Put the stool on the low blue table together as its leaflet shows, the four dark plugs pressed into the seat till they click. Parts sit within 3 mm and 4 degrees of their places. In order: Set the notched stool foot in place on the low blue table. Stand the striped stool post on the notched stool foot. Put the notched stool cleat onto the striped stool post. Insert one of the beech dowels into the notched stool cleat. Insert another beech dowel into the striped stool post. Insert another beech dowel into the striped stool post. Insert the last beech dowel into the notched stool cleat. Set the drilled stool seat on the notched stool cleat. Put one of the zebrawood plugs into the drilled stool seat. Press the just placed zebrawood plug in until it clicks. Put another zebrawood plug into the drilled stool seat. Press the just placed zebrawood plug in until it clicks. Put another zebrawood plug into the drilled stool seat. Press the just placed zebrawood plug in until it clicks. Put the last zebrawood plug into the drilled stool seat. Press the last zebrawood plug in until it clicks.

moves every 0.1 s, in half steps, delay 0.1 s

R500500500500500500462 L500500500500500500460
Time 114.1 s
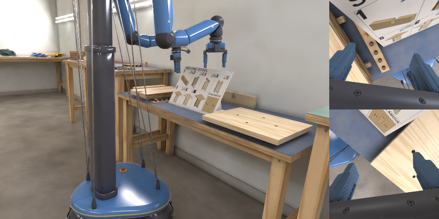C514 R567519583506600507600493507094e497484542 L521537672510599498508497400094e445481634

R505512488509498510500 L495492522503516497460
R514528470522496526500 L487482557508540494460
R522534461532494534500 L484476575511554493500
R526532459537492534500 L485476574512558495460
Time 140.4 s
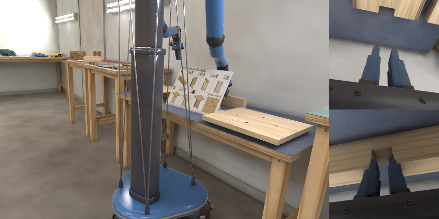C514 R607575659522596518437500578009e565479584 L526518754516598513437500578018e486462673

R498498497500500500491
hold
hold
hold
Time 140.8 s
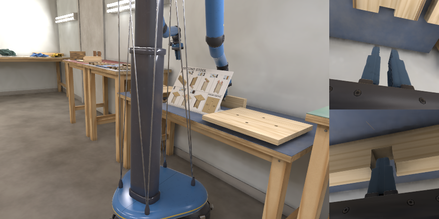C514 R606575658522596518437500578000e565480584 L526518754516598513437500578018e486462673

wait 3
R500500500
hold
R498498501
hold
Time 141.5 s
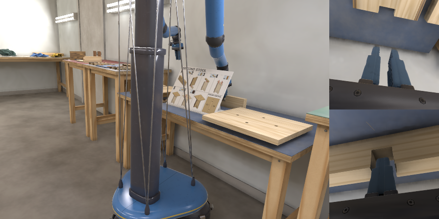C514 R606575658522596518437500578000e565480584 L526518754516598513437500578018e486462673

hold
hold
R498470497
R494444495
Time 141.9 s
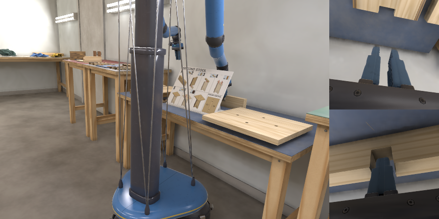C514 R606574658522596518437500578000e565480584 L526518754516598513437500578018e486462673

R494442492500502500500
R498450487498506504528
R510466473493522517500
R526484460487536531500
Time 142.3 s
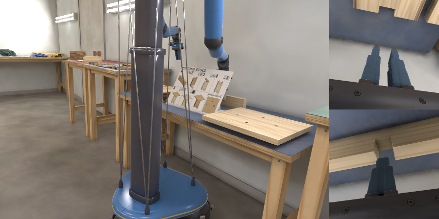C514 R606562655518597514443498582000e562483577 L526518754516598513437500578018e486462673

R532494448485542538500 L501500502
R529498441484544540500
R521496436485546542500
R515492431488544542500
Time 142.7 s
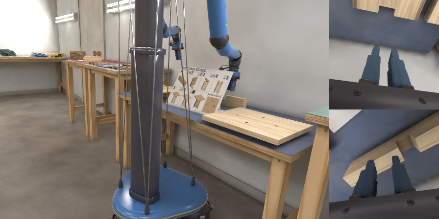C514 R612561642490600502475496597028e572480580 L526518755516598512437500578018e486462673

R510490427489542544500
R505490423491542546500
R498490421492542545500
R493492417495542545500
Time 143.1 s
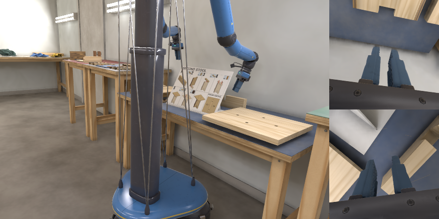C514 R614559625458591504509500600028e580478575 L526518754516598513437500578018e486462673

R486494414497542544500
R479496414497544544500
R470498416495544542500
R467498418494544543500
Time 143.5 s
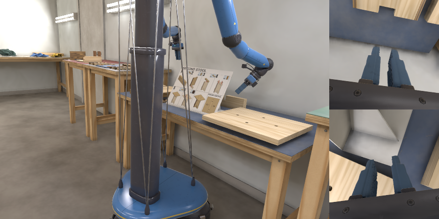C514 R610558606434572521540511591028e583480565 L526518754516598513437500578018e486462673

R462500422491544543500
R461500427490542541500
R459500434486542539500
R459498445482540537500
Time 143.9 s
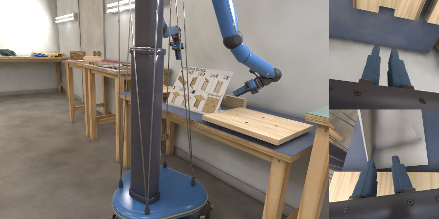C514 R601558590425551541562534571028e580482555 L526518754516598513437500578018e486462673

R457498474486530529500
R456502504492516520500
R455504527496506512500
R459504539500500507500
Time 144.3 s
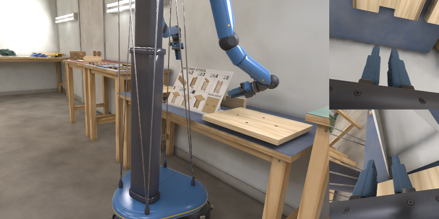C514 R591558589423542549564550558028e574484553 L526518754516598513437500578018e486462673

R462502539
R466500536
R468500535
R469500532500500500472
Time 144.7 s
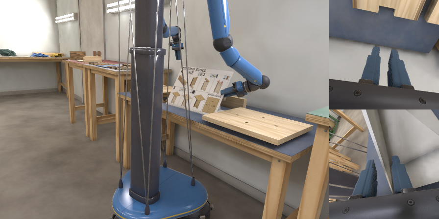C514 R584558597423540549563551559028e569485554 L526518754516598513437500578018e486462673

R482498520
R495498506
hold
hold
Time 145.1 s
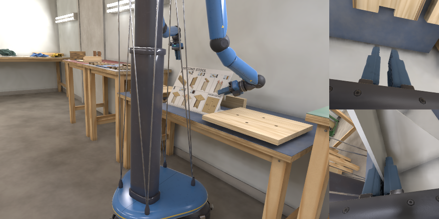C514 R581558600423541549563551559007e565486555 L526518754516598513437500578018e486462673

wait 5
R502500499
hold
hold
R499500498
R495500496
R491500494501502502500
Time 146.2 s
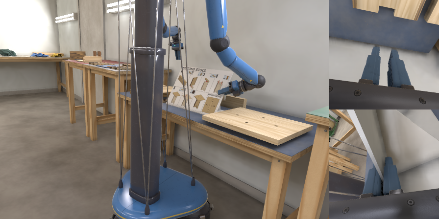C514 R581558600423541549563550559007e565486554 L526518754516598513437500578018e486462673

R489500495501504502500
R487500495
R487500495500502500500
R488500494500502500500
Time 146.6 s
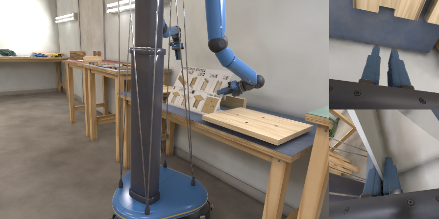C514 R579558599424541550565550558007e561487553 L526518754516598513437500578018e486462673

R489500495500502500500
R489502495500502500500
R489502495501502502500
R488502494501502502500
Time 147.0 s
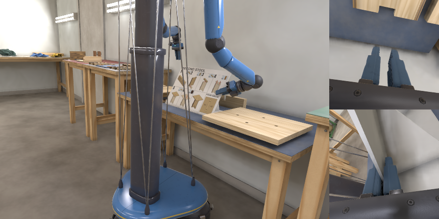C514 R577558598425541552566550556007e558487552 L526518754516598513437500578018e486462673

R487502495500504500500
R487502495
R488502494500502500500
R489502495
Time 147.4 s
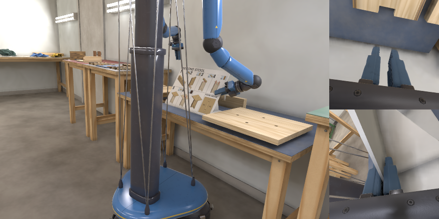C514 R575558597426541554567550555007e555487552 L526518754516598513437500578018e486462673

hold
hold
R500500500500500500500
hold
hold
hold
R500500500500500500527
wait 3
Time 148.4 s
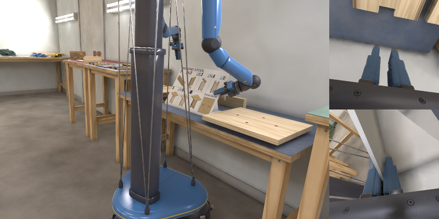C514 R574558596426541554567550554007e554487551 L526518754516598513437500578018e486462673

hold
hold
hold
R508500487
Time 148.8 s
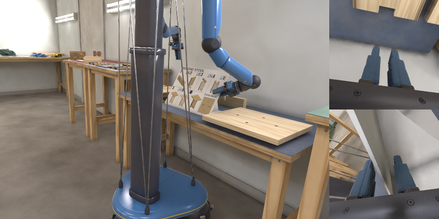C514 R574558596426541554567550554034e554487551 L526518754516598513437500578018e486462673

R521500468
R537502452498504494500
R550502438494508485540
R553498443496506476540
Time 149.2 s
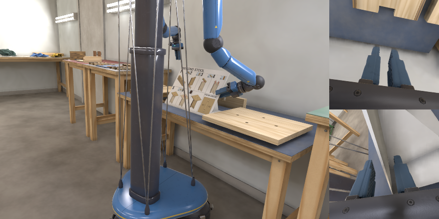C514 R580559588429544555570548552034e557487551 L526518754516598513437500578018e486462673

R543494457501498470540
R533492477509482464540
R525492497518466463539
R523490508522460462500
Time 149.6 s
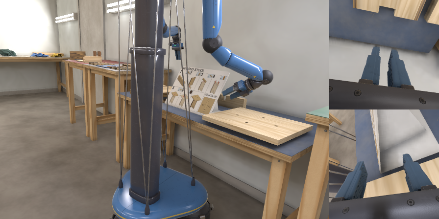C514 R590557581438557553576528559077e555487550 L526518754516598513437500578018e486462673

R525486512524458461500
R525484512525456463500
R525482512525458463500
R528480512526458464500
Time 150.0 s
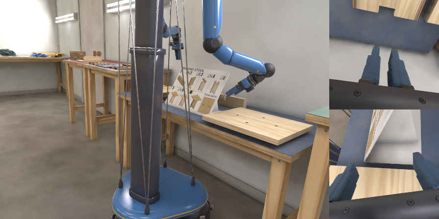C514 R595554583440566544555494583094e556487551 L526518754516598513437500578018e486462673

R529478514526458464500
R530474515525458463500
R531472517524458464500
R531472517524458464500
